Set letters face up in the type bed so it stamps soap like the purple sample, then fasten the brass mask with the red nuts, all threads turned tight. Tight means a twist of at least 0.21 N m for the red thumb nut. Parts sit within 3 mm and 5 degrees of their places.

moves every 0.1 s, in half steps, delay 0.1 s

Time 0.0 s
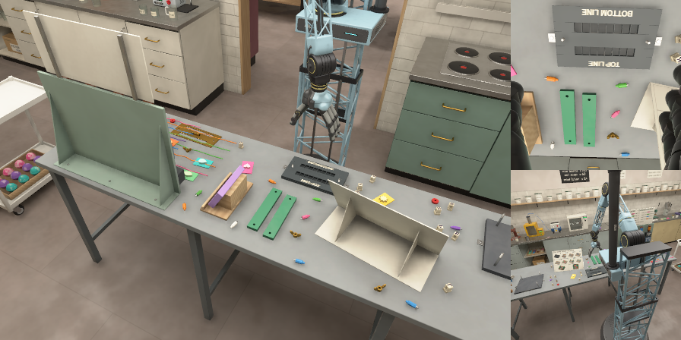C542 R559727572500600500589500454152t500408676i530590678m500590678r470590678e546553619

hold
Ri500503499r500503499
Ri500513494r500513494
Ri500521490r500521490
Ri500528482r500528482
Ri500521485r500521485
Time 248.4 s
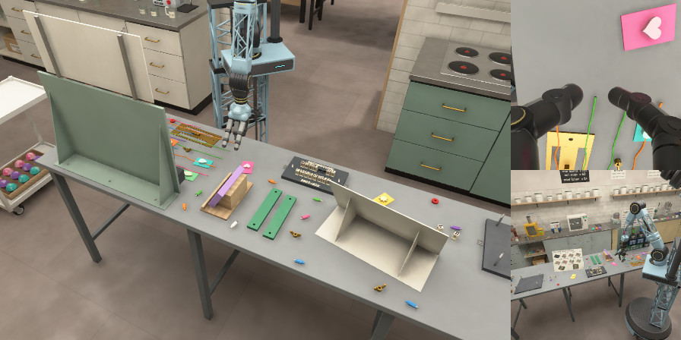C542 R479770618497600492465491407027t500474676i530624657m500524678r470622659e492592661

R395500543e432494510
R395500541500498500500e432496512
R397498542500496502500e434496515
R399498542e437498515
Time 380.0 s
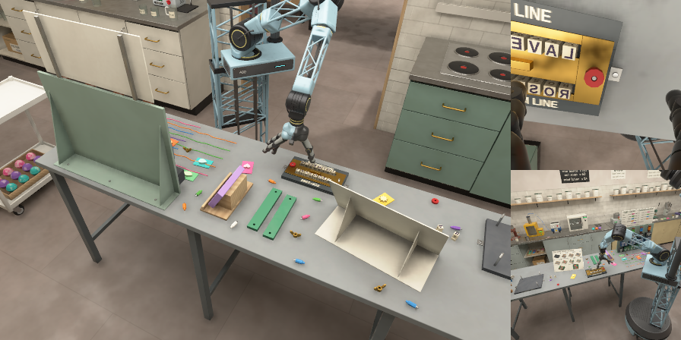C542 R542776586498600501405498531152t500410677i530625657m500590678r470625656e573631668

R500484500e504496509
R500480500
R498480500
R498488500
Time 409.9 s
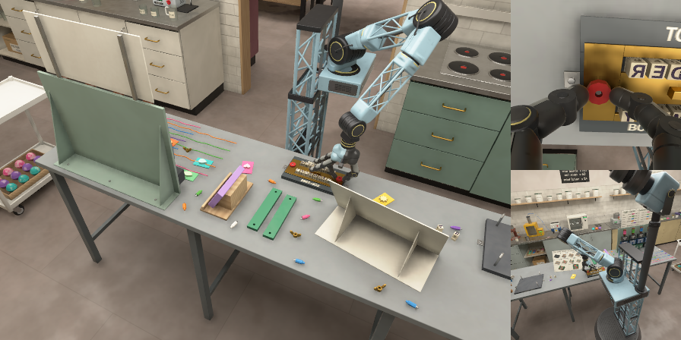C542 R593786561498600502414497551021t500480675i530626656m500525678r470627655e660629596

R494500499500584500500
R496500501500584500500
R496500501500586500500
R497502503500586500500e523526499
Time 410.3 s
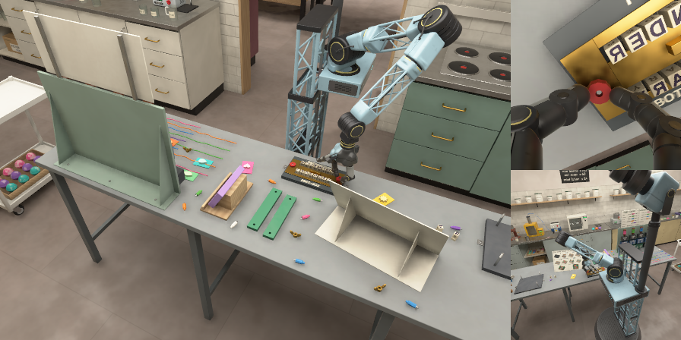C542 R592786560499600502460498592020t500482674i530626656m500525678r470627655e666634596

R499502504500586500500
R501504504502588500500
R500506500502588500500m500488496r500501499e517526495
R502506500500586500500
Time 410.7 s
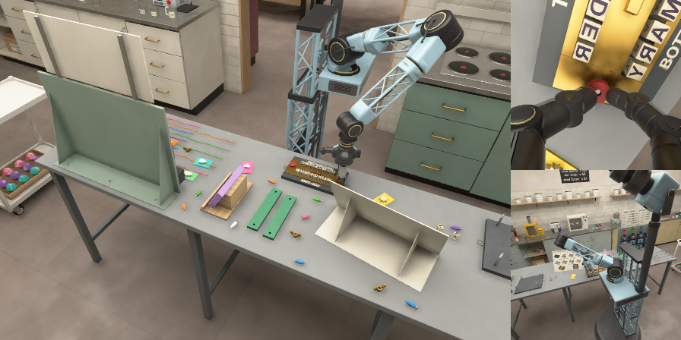C542 R592785560501600502523498597008t500489671i530626656m500521677r470627655e669638595

R503506503500584500500e515522497
R504506501500572498500
R504506501500556498500
R504506501500532498500m500489496
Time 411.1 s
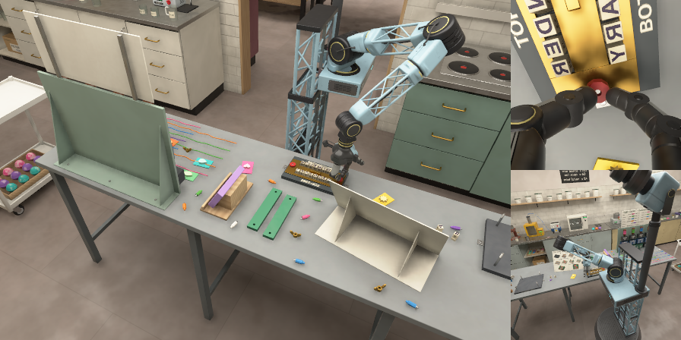C542 R591785561501600501572498569008t500489671i530626656m500521677r470626655e672642595

R506506499
R504506499
hold
Rt500507496i500502498m500492497r500501499
Rt500502499i500501499m500497499
R506504499t500499500i500501500m500501500r500501500
R506502499i500501500
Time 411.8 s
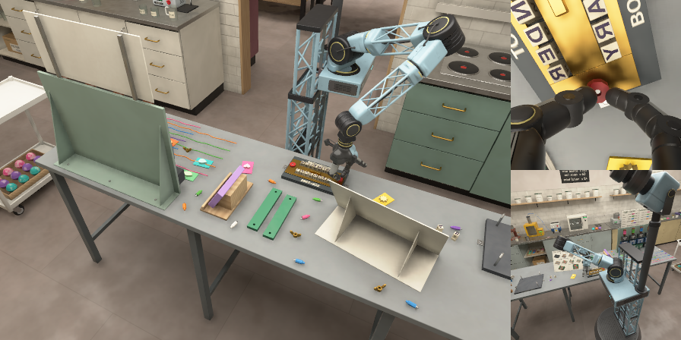C542 R591785561502600501578498563008t500489671i530626656m500521676r470626655e672642595

R504500499t500499500m500501500
R502498498t500499500m500502500
R502494500500498500500t500497500i500501499m500504500
R500488500500486500500t500490502m500506501r500505496e505496505
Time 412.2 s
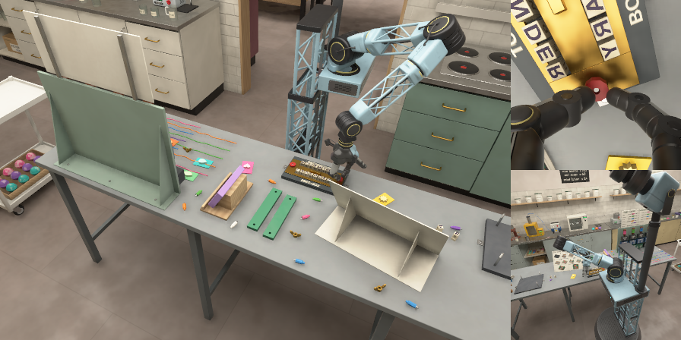C542 R592785560502600501578498563011t500487672i530622659m500522677r470621660e672642595

R500486500500468500500t500487503i500504497r500504496
R500492500500442500500t500488503m500503501
R500498500500422500500t500491503m500500501r500501499
R500500500500414500500t500494502m500500501e485484501
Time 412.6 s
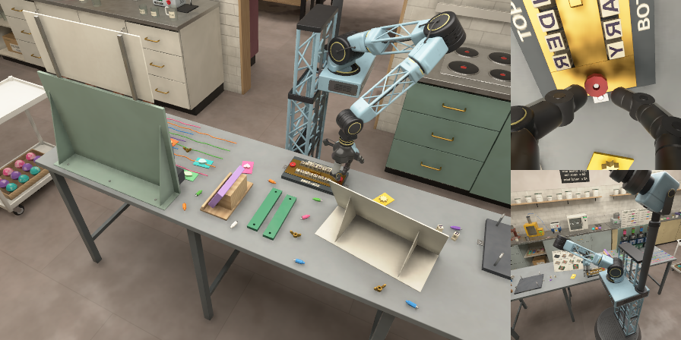C542 R592783560502600502560498580027t500477674i530624658m500527677r470624657e672640596

R500498502500412500500
R502500500500412500500
R500498500500414500500
R500500500500416502500e487482503
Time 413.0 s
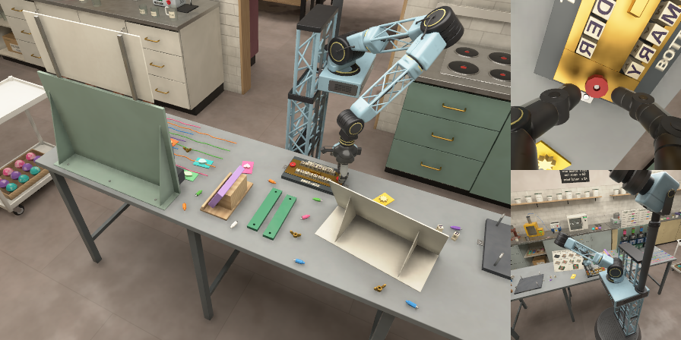C542 R592783561500600503499497600032t500472676i530625657m500527678r470625657e668635597

R500500502500416502500
R502500500500416500500t500499500
R500500500500418500500
R500500500500416500500e475476503
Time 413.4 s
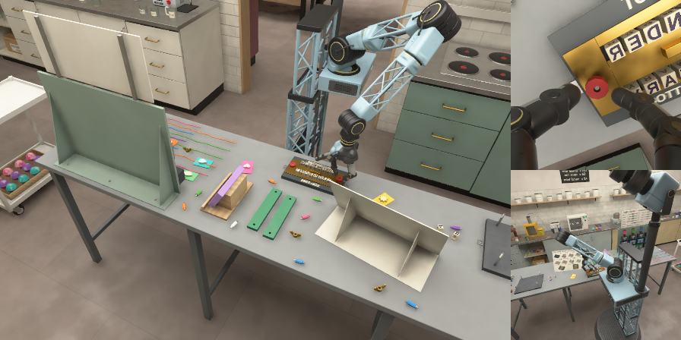C542 R592783561498600502440497580033t500471676i530625657m500527678r470625657e663630597

R500498502500416500500
R500498502500416500500
R498498500500416500500
R500500500500416500500e465474503
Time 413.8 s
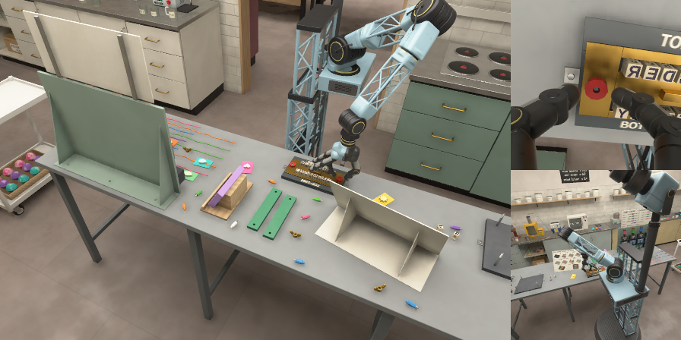C542 R592783561497600501404497528033t500470676i530625657m500527678r470625657e657624598

R502500500500416500500
R502500500500414500500
R498500502500414500500
R498500500500414500500
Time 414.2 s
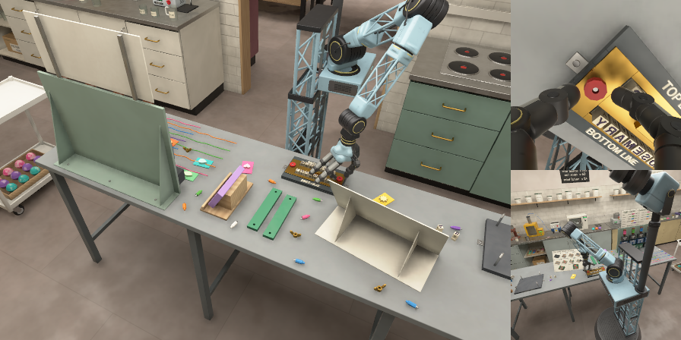C542 R592783560497600499406497465033t500470676i530625657m500527678r470625657e648618598

R500498500500412500500e449474501
R500498500500410500500
R502500502500410500500
R500500502500408498500
